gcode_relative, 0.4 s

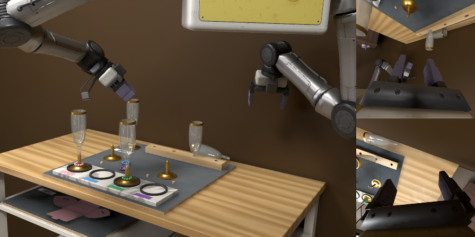R 359 -166 1115, 29 0 -96, -14 -99 -5, 94. L 367 286 1131, 0 -72 -70, 100 -2 2, 42. Base. Camera -977 247 1379, 97 -9 -23, -8 -100 3

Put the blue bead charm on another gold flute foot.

T2 G91 G1 X44.8 Y4.1 Z-59.3 A16.2 B-0.3 C-1.9 S42.0
